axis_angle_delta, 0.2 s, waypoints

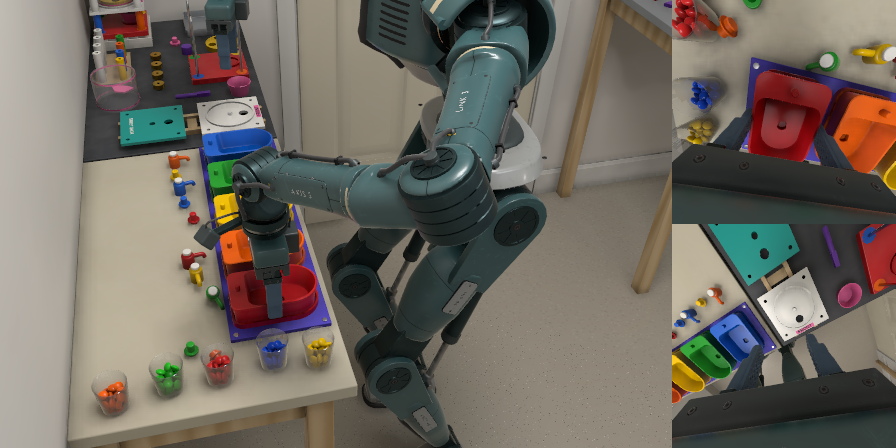R 355 -261 169, 0 -1 -100, -30 -95 1, 60. L 370 267 40, 0 0 -100, 0 -100 0, 79. Base. Camera 456 1056 801, -18 -76 -63, -97 23 0

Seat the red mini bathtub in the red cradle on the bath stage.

left position: 0.0 0.0 -0.2; rotation: -0.51 -0.76 -0.40 0.1; gripper: 6.9
base: 0.0 0.0 0.0
